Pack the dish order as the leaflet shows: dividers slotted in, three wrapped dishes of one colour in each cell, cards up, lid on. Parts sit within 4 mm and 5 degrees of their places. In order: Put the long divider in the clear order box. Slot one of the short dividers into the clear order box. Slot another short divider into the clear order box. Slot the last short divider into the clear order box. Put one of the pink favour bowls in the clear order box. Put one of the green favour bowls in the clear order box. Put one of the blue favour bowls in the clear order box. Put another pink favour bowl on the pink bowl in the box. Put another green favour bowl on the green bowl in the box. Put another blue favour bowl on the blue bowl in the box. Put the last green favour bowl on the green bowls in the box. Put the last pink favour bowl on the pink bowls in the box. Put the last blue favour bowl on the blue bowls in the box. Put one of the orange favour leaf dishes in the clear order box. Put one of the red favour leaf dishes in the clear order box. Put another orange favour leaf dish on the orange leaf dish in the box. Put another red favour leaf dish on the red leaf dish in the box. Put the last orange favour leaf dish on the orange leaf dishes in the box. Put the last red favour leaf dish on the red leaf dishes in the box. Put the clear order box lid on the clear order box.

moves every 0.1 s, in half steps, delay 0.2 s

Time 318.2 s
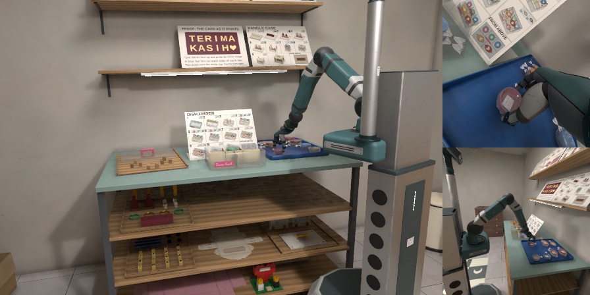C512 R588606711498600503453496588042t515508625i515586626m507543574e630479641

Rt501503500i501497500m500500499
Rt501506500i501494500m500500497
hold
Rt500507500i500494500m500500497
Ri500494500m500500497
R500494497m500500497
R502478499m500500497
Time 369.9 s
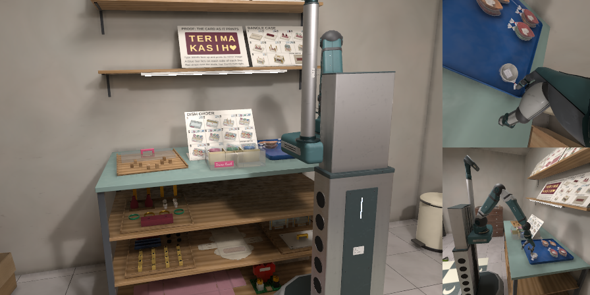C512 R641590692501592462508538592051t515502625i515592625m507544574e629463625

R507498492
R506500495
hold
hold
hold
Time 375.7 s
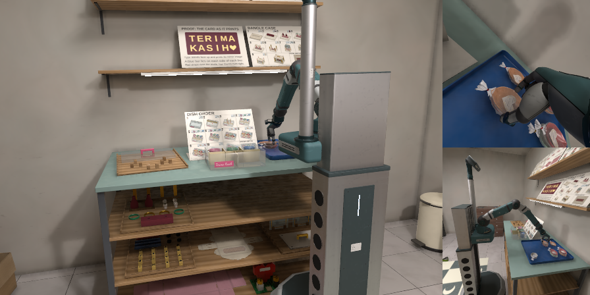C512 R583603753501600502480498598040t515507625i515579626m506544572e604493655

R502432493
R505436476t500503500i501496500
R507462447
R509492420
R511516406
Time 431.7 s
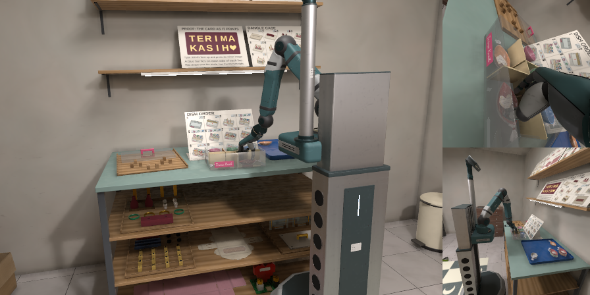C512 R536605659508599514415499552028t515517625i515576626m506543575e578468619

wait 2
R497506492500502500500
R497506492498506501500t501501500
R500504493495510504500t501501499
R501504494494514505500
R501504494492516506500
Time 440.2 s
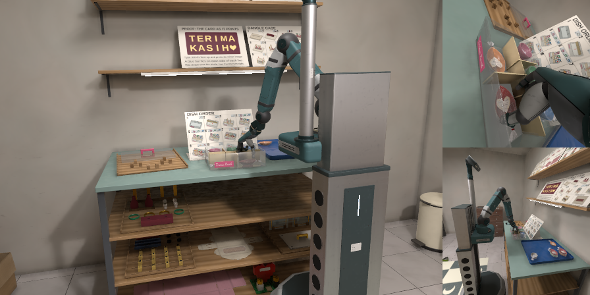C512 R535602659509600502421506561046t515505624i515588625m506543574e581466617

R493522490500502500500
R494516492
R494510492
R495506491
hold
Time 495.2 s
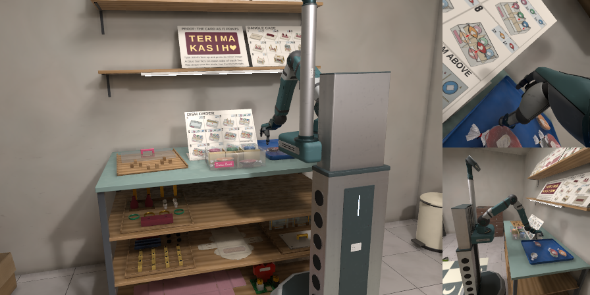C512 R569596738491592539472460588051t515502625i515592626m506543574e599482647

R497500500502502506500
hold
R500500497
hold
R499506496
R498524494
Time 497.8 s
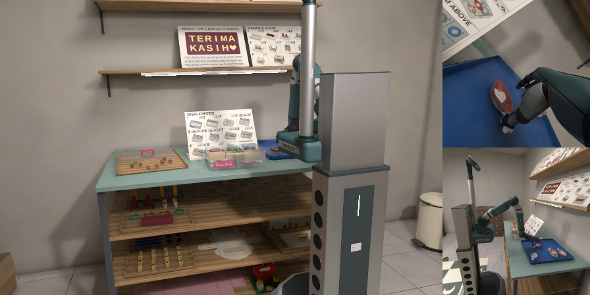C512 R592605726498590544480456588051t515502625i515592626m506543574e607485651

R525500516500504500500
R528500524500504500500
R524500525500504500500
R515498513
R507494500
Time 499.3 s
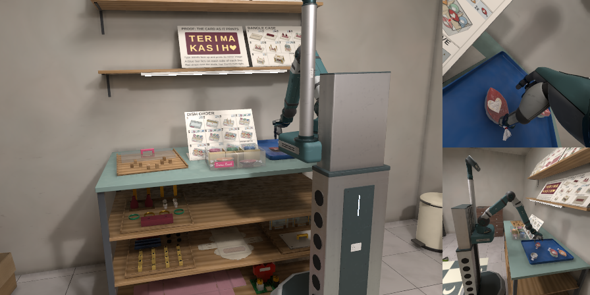C512 R589596730499599512483488598051t515502625i515592626m506543574e608475643

hold
hold
R500500497500500500500
hold
R502502499
R502514499500502503500
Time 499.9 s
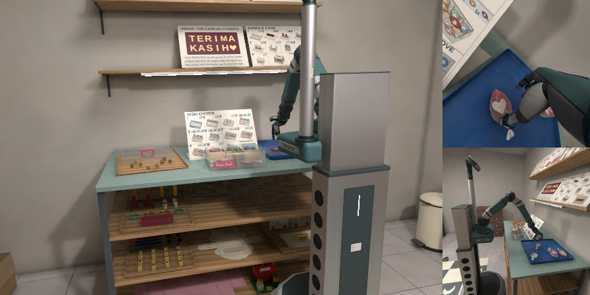C512 R587596730500600501483499598051t515502625i515592626m506543574e606475643

R502530499500504503500
R502544499501504504500
R500550500501504504500
R502544499
R500532497
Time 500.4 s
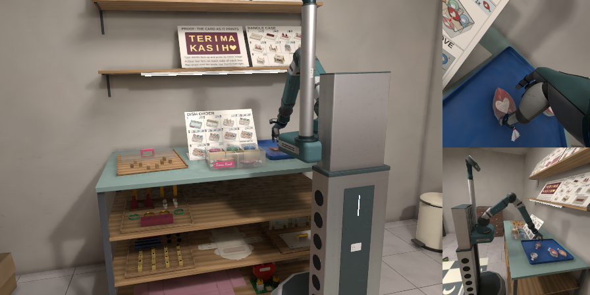C512 R586601730498600501485499599051t515502625i515592626m506543574e606479646

R502516496
R503506498500500500500
hold
R502500499
Rt500503500i500498500
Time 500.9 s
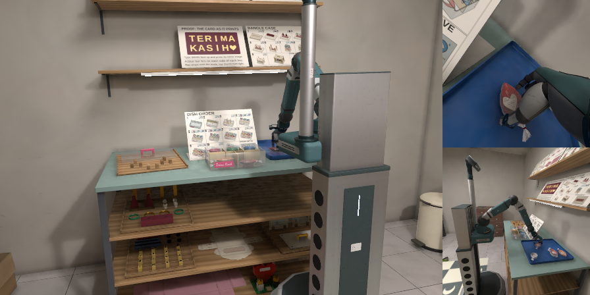C512 R586608730497600501486499599051t515502625i515592626m506543574e605483649

Rt500504500i500497500
Rt500504500i500497500
Rt500504500i500497500
Rt500504500i500497500
Rt500504500i500497500
Rt500504500i500497500
Ri500496500
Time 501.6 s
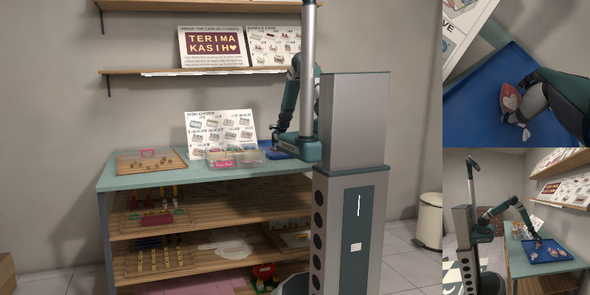C512 R586608731497600501486499599043t515507625i515587626m506543574e605483649

Rt500503500
Rt500501500i500499500
Rt500502500i500499500m500500498
Rt500503500i500498500m500500497
Rm500500497
Rm500500497
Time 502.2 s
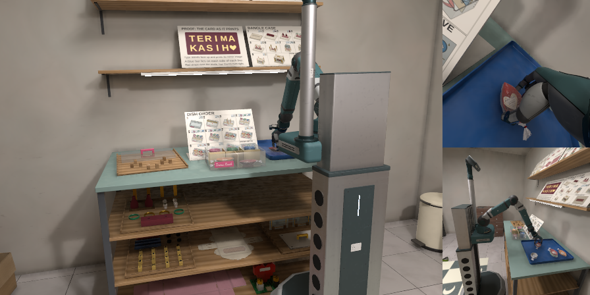C512 R586608731497600501486499599039t515510625i515585626m506543574e605483649

hold
R503498498
hold
hold
hold
R502492499
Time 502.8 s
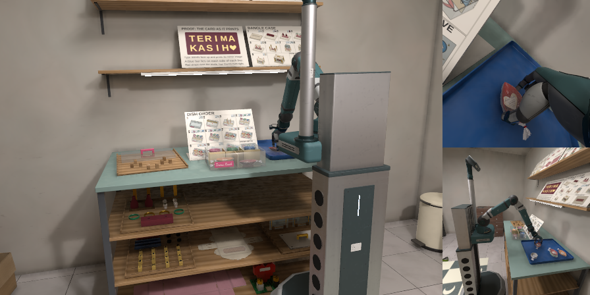C512 R586608730497600501486499599039t515510625i515585626m506543569e605483649

R502474499
R500450497
R498428491
R489422479500496500500
R469436450500492500500
R450458425500488500500
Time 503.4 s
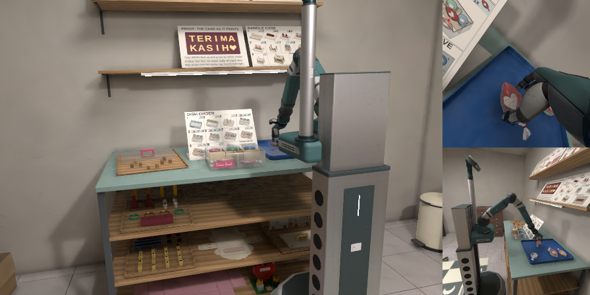C512 R586598730497600501486499599039t515510625i515585626m506543569e606477644

R439476411498484501500
R434488407498482501500
R431492404498482501500
R428492404498480501500
R427494402498478501500
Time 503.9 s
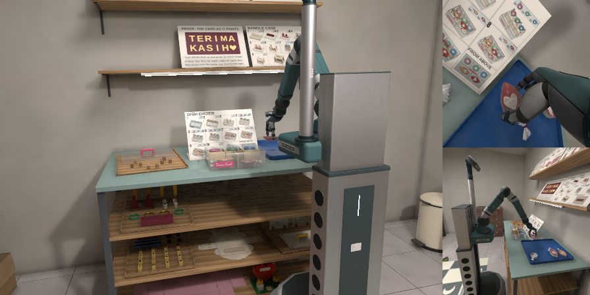C512 R574587712497600501474498597039t515510625i515585626m506543569e603465630

R427496402498478501500
R426496400498476501500
R425496399498476501500
R424498397498474501500
R425500399498474501500
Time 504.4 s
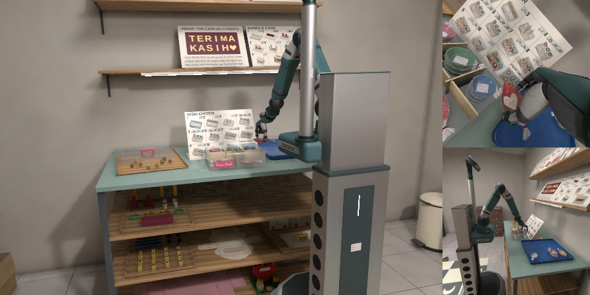C512 R557585687497600500456499590039t515510625i515585626m506543569e598459617

R427500402498474501500
R435502412498478501500
R446502430500482500500
R462502451500488500500
R477500470
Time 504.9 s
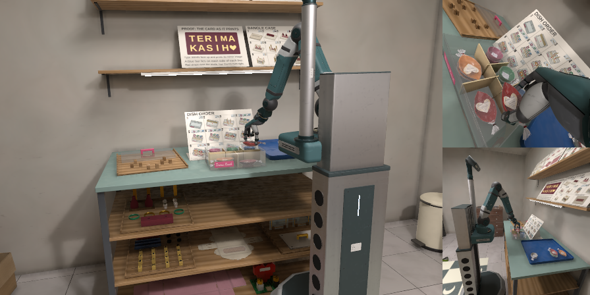C512 R541584664496600499437499578039t515510625i515585626m506543569e594456608

hold
hold
hold
R491508492499500498500
R492522493496500495500
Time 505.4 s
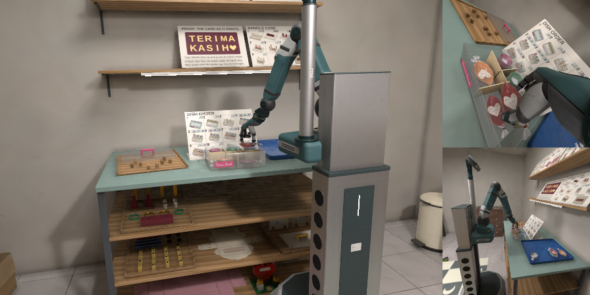C512 R537584658496600498433499574039t515510625i515585626m506543569e593456606

R492536496495500494500
R494546495
R494550492500500497500
R495550491
R495544491
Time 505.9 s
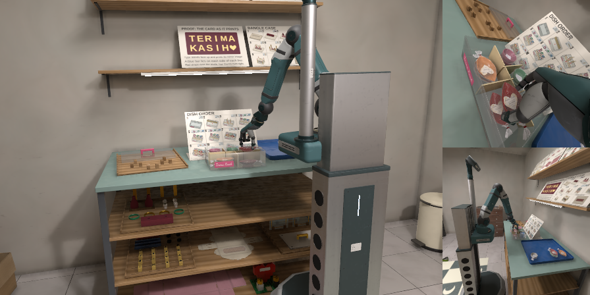C512 R536590659499600495433503574039t515510625i515585626m506543569e589459611

R495534491
R494524492
R494518492
R495512491
hold
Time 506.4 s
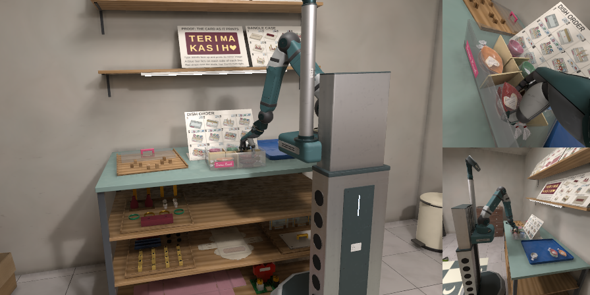C512 R536601659500600495432504573039t515510625i515585626m506543569e582465618

R495502491
hold
hold
Rt500501500
Ri500499500
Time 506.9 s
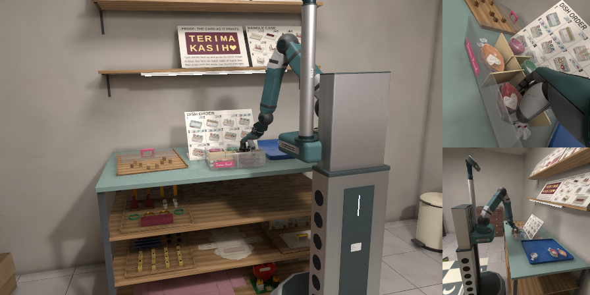C512 R536603659500600495432503573039t515511625i515585626m506543569e581466618

Rt500498500i500502500
Rt500497500i500503500
hold
hold
R495496491t500497500
R495482491
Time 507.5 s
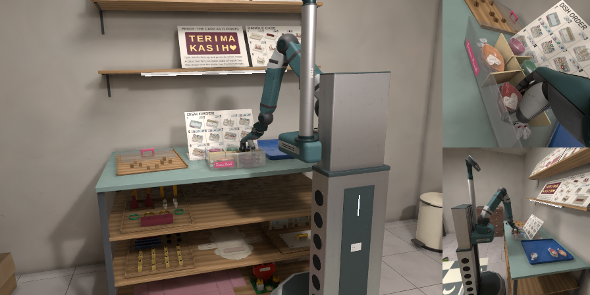C512 R536603659500600495432503573041t514510625i515588626m506543569e581466618

R494464492t501496500
R495446491
R495438491
R495446494m500500502
R495462494m500500503
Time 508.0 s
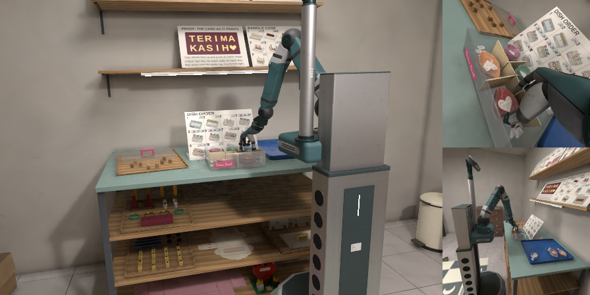C512 R536596658500600495432503573044t514507625i515588626m506543569e585462614

R494482492m500500504
hold
hold
R495502494t500496500i500504500m500500501
R502502506502502499500
R511502521503504498500
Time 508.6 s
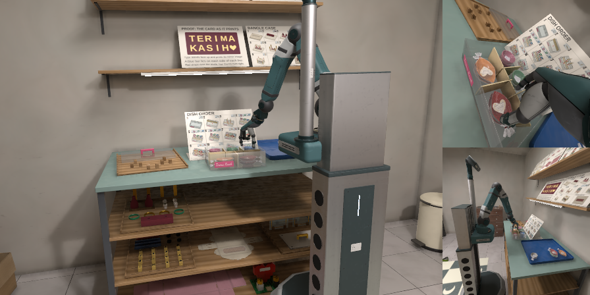C512 R537587659500600495432503573045t515506625i515588626m506543573e591457608

R527500545508506497500
R540500562509508495500
R549502576511508494500
R553504583511508494500
R556504586512508493500
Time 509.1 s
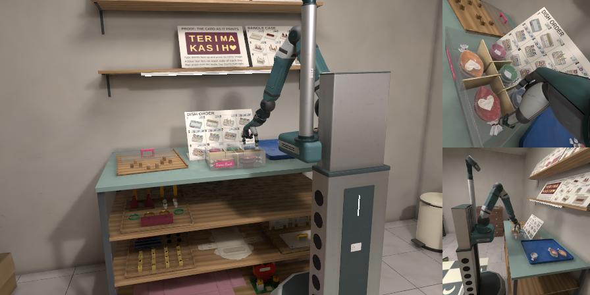C512 R542587669502600499435502576051t515502625i515591626m506543574e593458612

R557502587512508493500
R558502589511508491500
R560504590510506490500
R560506590510504490500
R561506589511504491500
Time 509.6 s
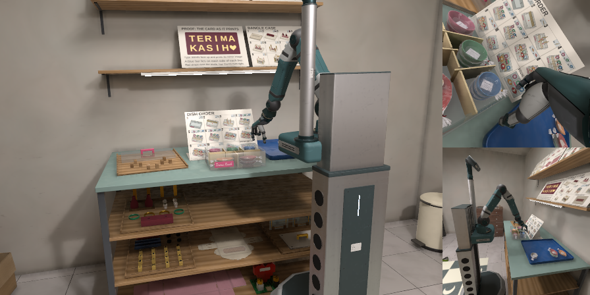C512 R555588690507599507440498580051t515502625i515591626m506543574e596462622

R561506589511504491500
R561506589510502490500
R560508590510502490500
R560508590510502490500
R561508589510500490500
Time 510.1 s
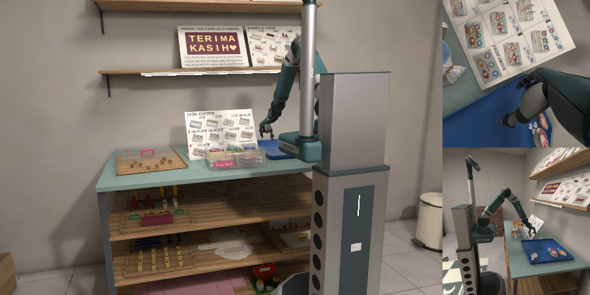C512 R571589715516598515444497582051t515502625i515591626m506543574e600468633

R560508588509500488500
R561510589509498488500
R561510589509498488500
R560512588509498488500
R560512588509498488500
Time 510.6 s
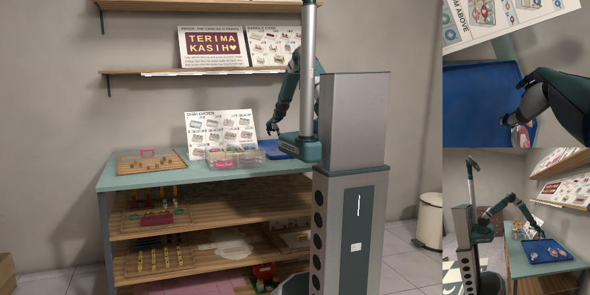C512 R586591740525594522444496583051t515502625i515591626m506543574e605478645

R559512586509496488500
R557512585507496487500
R555512581509496488500
R550512575507496490500
R541510557505496491500
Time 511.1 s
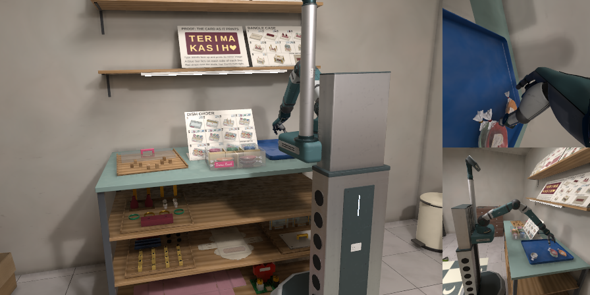C512 R601594765535589528441498581051t515502625i515591626m506543574e611494657

R529508538505498494500
R517502519
hold
hold
hold
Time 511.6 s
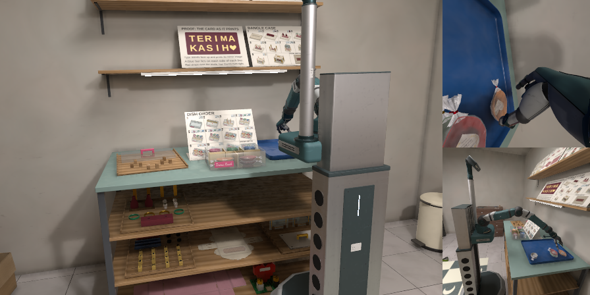C512 R611596782542585532440499580051t515502625i515591626m506543574e614508663

R503502498
R510514500
R518530504
R526542510502502499500
R530548512
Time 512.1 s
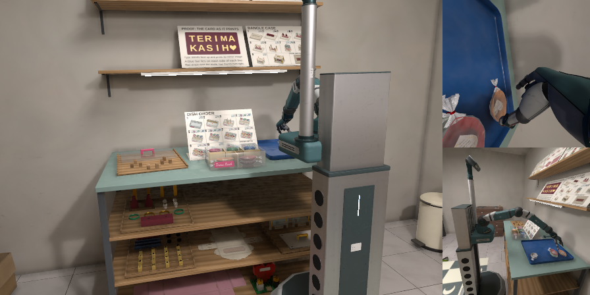C512 R612597782542585533440499580051t515502625i515591626m506543574e614509663

R526542510500502500500
R519530505501502502500
R513516500
hold
R504500495500500500500
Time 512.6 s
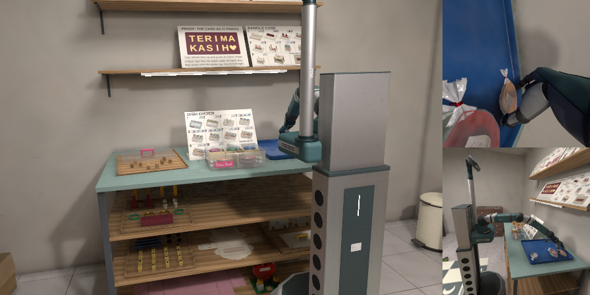C512 R617607786543585532441499581051t515502625i515591626m506543574e616522666

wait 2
Rt500502500i500498500
Rt500503500i500497500
R505498494t500503500i500497500
Rt500503500i500496500
Rt500503500
Rt500503500i500496500
